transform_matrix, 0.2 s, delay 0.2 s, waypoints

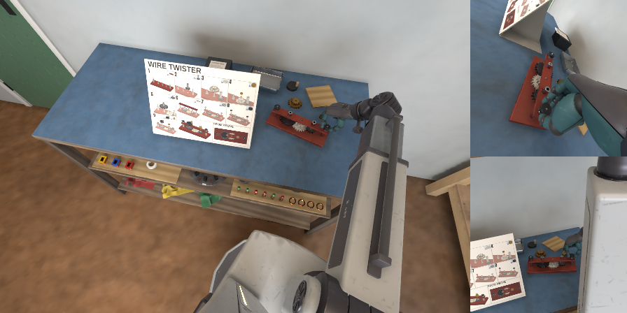R 637 193 921, -1 -1 -100, 18 98 -1, 18, tips 15 30 122, 24 64 123, 6 63 122, -8 29 71, -16 30 62. Base. Head 34 63. Camera 6 207 1663, 37 26 -89, 57 -82 0
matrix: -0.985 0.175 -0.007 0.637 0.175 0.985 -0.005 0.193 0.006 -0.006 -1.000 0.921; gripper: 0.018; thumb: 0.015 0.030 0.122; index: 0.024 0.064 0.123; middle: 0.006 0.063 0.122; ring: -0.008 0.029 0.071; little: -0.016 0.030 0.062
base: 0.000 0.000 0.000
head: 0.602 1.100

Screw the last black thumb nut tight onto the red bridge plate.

matrix: -0.469 0.883 -0.008 0.637 0.883 0.469 -0.004 0.193 0.000 -0.009 -1.000 0.921; gripper: 0.004; thumb: 0.017 0.046 0.117; index: 0.022 0.056 0.121; middle: 0.006 0.058 0.120; ring: -0.008 0.028 0.065; little: -0.016 0.030 0.057
base: 0.000 0.000 -0.001
